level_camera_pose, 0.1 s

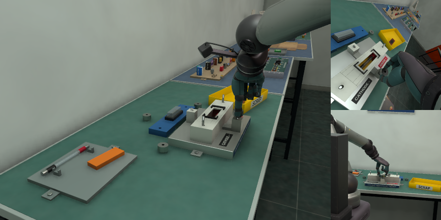R 194 264 675, 1 100 0, 24 0 97, 11, tips 17 28 124, 15 64 125, 7 45 63, -10 43 56, -22 42 51. Camera 346, 0 36 93, 100 0 0
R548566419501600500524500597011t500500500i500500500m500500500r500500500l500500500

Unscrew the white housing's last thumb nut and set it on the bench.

R548566419500600499472501596000t499512497i502489497r500500499l500500499
